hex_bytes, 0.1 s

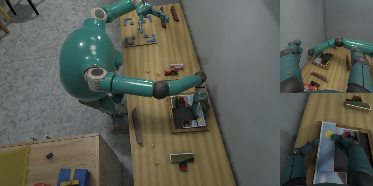R 289 1175 478, 4 69 -72, -97 -16 -20, 34, tips 0 -27 145, 12 21 145, -12 29 147. L 21 757 814, 44 15 -89, -90 6 -43, 126, tips 0 75 145, 12 -74 147, -12 -74 147. Base. Camera 1228, -6 87 48, 100 7 0

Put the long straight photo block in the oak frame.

7E67FE807800800800DA88007E980080080D80580080F801800800800800800800000800800800800800800800800800800800800
